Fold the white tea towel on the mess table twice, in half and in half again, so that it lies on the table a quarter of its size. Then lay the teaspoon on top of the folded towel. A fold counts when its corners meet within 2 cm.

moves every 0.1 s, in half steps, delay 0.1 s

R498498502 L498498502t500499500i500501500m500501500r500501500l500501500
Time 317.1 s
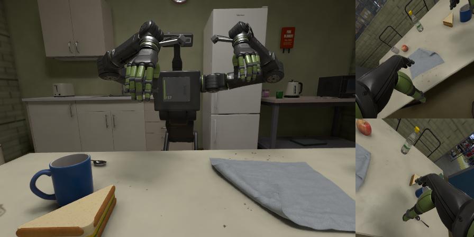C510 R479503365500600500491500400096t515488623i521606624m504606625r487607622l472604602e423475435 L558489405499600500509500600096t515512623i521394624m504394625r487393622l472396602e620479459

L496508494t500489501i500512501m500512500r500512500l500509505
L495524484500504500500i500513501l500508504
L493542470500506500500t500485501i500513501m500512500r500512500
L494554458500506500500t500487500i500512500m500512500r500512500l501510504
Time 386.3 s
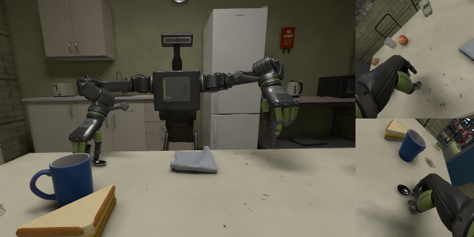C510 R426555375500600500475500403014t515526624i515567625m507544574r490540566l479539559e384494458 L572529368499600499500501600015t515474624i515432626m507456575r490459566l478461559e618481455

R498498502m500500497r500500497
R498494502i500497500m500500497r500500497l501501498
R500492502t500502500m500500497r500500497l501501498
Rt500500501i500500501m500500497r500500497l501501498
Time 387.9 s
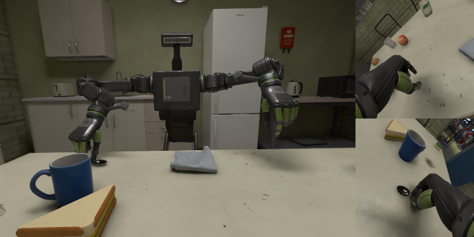C510 R426554375500600500475500403000t515539622i516556624m507545563r490543556l478542551e384493458 L571529368499600499500501600015t515474624i515432626m507456575r490459566l478461559e618481455

R500484502
R498480502
R498476502
R500476502
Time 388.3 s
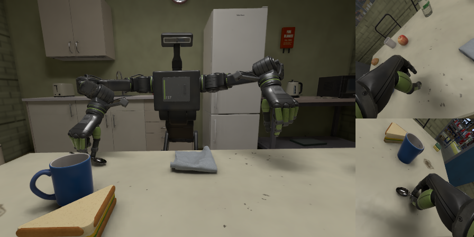C510 R425551375500600500475500403000t515539622i516556624m507545563r490543556l478542551e384492458 L571529368499600499500501600015t515474624i515432626m507456575r490459566l478461559e618481455

R500484502
hold
hold
hold
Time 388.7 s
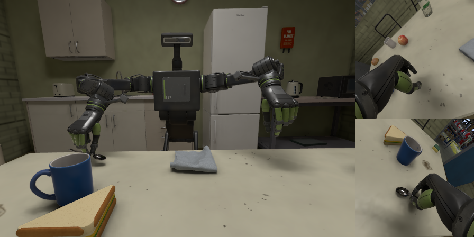C510 R426548375500600500475500403000t515539622i516556624m507545563r490543556l478542551e384491458 L572529368499600499500501600015t515474624i515432626m507456575r490459566l478461559e618481455

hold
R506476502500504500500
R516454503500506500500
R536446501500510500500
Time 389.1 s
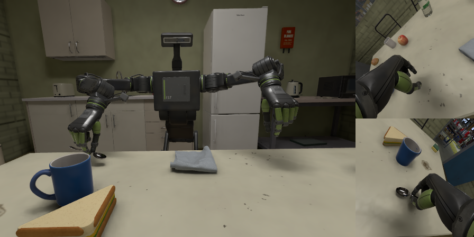C510 R426545375500600500473500404000t515539622i516556624m507545563r490543556l478542551e384490458 L571529368499600499500501600015t515474624i515432626m507456575r490459566l478461559e618481455

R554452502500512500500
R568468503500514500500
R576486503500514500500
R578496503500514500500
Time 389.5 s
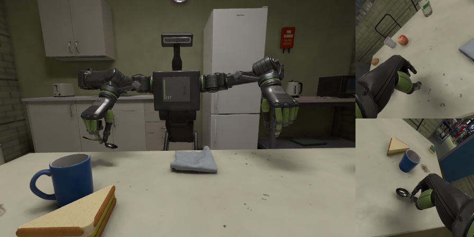C510 R439537375501600500464500407000t515540622i517555623m507545563r490543556l478542551e390486452 L572529368499600499500501600015t515474624i515432626m507456575r490459566l478461559e618481455

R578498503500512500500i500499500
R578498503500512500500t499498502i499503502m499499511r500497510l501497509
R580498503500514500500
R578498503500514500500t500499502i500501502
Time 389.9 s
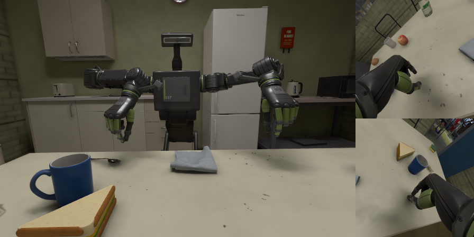C510 R456537375500600500455500411000t515539623i516556624m506543568r490541561l479540555e402485443 L572529368499600499500501600015t515474624i515432626m507456575r490459566l478461559e618481455

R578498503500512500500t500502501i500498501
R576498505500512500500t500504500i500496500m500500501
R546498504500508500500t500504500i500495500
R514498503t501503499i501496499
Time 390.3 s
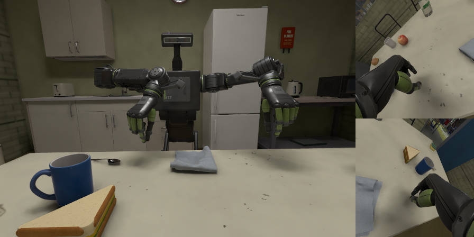C510 R473537375500600500447500415000t515541624i516555626m506544574r490540566l479539560e418485435 L572529368499600499500501600015t515474624i515432626m507456575r490459566l478461559e618481455

Rt501507497i502491497m500500498r500500498l500500498
Rt501510497i502490496m500500497
R482500503500496500500t501506498i501494498r500500498
R460502504500492500500t500496500i499504500m500500501r500500501l501500500
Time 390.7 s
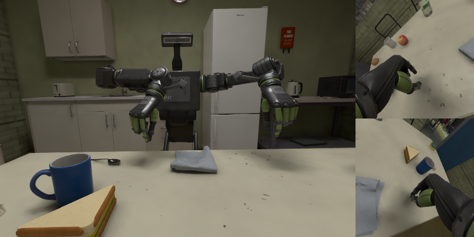C510 R473537375500600500447501415000t515542624i517552625m506544572r490540564l479539558e420485435 L571529368499600499500501600015t515474624i515432626m507456575r490459566l478461559e618481455

R434504506500488500500t500486500i498513500r500500502l500500502
R418504505500484500500t500484500i498515500m500500503
R410506507500482500500t500488500
R408506507500480500500
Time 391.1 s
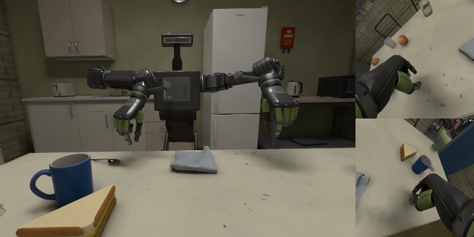C510 R459539376500600500455500410010t515529624i515565625m506544574r490540566l479539559e408485440 L572529368499600499500501600015t515474624i515432626m507456575r490459566l478461559e618481455

R408508507500482500500 L500498502
R410512507500484500500
R426516507500488500500
R446518506
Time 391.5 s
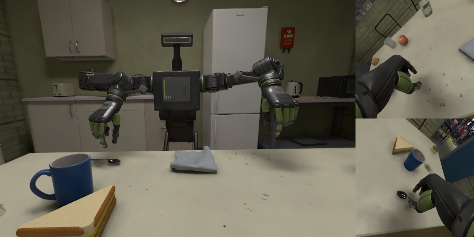C510 R439541377500600500468500405015t515526624i515568625m506544575r490540566l478539560e391487451 L572529368499600499500501600015t515474624i515432626m507456575r490459566l478461559e618481455

R470512505
hold
hold
R502512500
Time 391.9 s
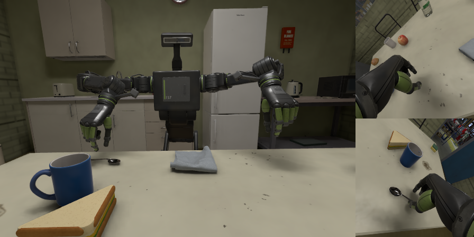C510 R434544378500600500469500405015t515526624i515568625m506544575r490540566l478539560e387489455 L572529368499600499500501600015t515474624i515432626m507456575r490459566l478461559e618481455

R502528498
R502536498
R500534500
R500528502
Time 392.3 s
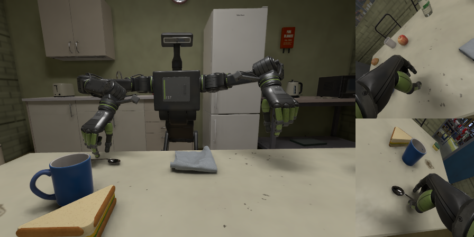C510 R434550377500600501469500405015t515526624i515568625m506544575r490540566l478539560e387491454 L572529368499600499500501600015t515474624i515432626m507456575r490459566l478461559e618481455

R500520502
R500516502
R498514502
hold
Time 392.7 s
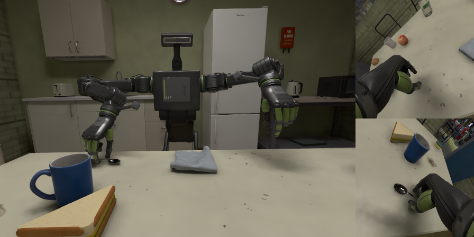C510 R434555377500600500469500405015t515526624i515568625m506544575r490540566l478539560e388493454 L572529368499600499500501600015t515474624i515432626m507456575r490459566l478461559e618481455

R500504504
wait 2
R500498502t500504500i500496500
R500496502
R500496502
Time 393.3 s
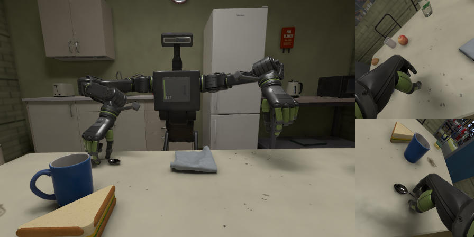C510 R434555377499600500468500405014t515527624i515567625m506544575r490540566l478539560e388494454 L572529368499600499500501600015t515474624i515432626m507456575r490459566l478461559e618481455

Rt499503500i500495500
Rt499503500
R498496502t500503500i501496500
R498496502t500503500i500495500
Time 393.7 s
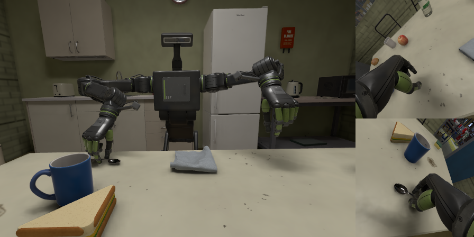C510 R434554377500600500469500405007t515531624i515562626m506543575r490540566l478539560e388494454 L572529368499600499500501600015t515474624i515432626m507456575r490459566l478461559e618481455

Rt500503500i500495500
Rt500503500i500495500
Rt500503500i501495500
Rt500503501i501495500
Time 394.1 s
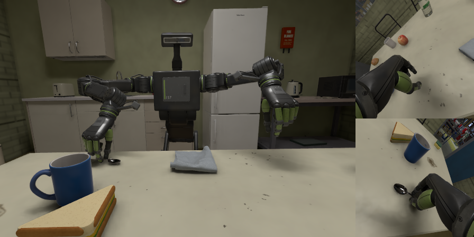C510 R434554377500600500469500405000t515535624i516556626m506543575r490540566l478539560e388493454 L572529368499600499500501600015t515474624i515432626m507456575r490459566l478461559e618481455

Rt500504500i501495499
Rt500502499m500500499
Rt501507497i501492497m500500498r500500498l501500498
R500494502t502512495i502488495m500500497r500500497
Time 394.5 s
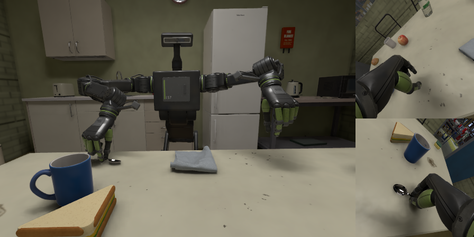C510 R434554377500600500469500405000t515536625i517553626m506543574r490540566l478539560e388493454 L572529368499600499500501600015t515474624i515432626m507456575r490459566l478461559e618481455

R500488502t502513495m500500497l501500497
R500482502t502513496i502489496m500500497r500500497
R498480502t501508498i501492497m500500497r500500497l501500497
R498480502m500500497
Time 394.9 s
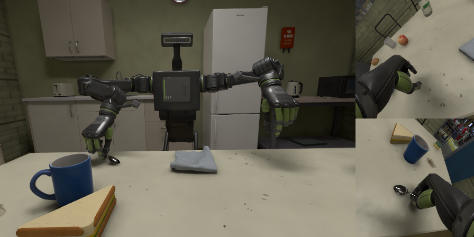C510 R434552377500600500469500405000t515541622i518549624m506544571r490540563l479539557e388493454 L572529368499600499500501600015t515474624i515432626m507456575r490459566l478461559e618481455

R498480502t500500502i499501501m500500504r500500504l500500504
R500486502t501502501
Rt501503500m500500505
Ri501496499l500500501
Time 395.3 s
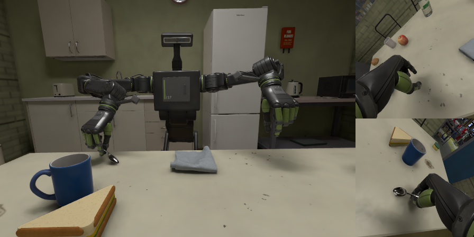C510 R434549377500600500469500405000t514539625i517551626m506543572r490540565l479539559e387491454 L572529368499600499500501600015t515474624i515432626m507456575r490459566l478461559e618481455

Rt502509497i502491497m500500498r500500499l500500498
Rt502513495i502487495m500500497r500500497
Rt502510497i501491497m500500497l501500497
R498504500t502510497i502490496m500500497r500500497
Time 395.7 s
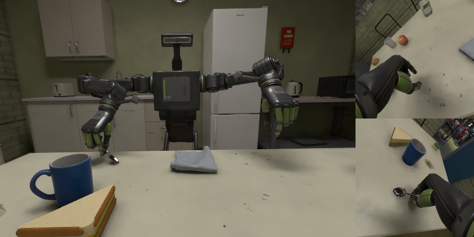C510 R434549377500600500469500405000t514540624i517550625m506544572r490540564l479539558e387491454 L572529368499600499500501600015t515474624i515432626m507456575r490459566l478461559e618481455

R498514502i502490496m500500497r500500497l501501497
R500520502t502511496m500500497
R500520502m500500497r500500497l500500498
R500516502i501489496m500500497r500500497l500500498
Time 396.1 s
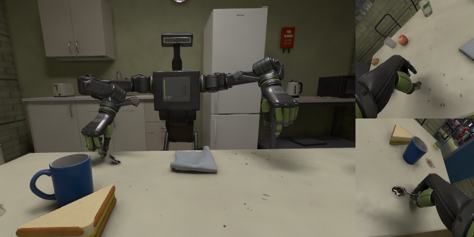C510 R434552377499600500469500405000t514540624i518550625m506544569r490540561l479540555e387492454 L572529368499600499500501600015t515474624i515432626m507456575r490459566l478461559e618481455

R500510502m500500497l500500498
Rm500500497r500501498l500501498
Rt503512497
Rt503512496m500501498r499501499l500501499
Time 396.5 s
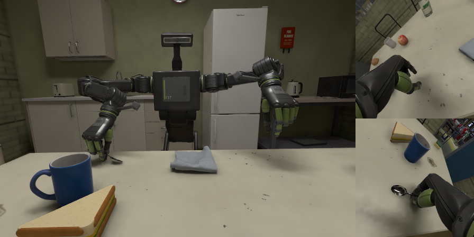C510 R434554377500600500469500405000t513540624i517549625m506544565r491540558l479540553e388494454 L572529368499600499500501600015t515474624i515432626m507456575r490459566l478461559e618481455

Rt503513496i502489496r499501499l500501499
Rm500501499
Rt501507498i501494498
Rt500499500i499500500m500499501r501499501l500499501
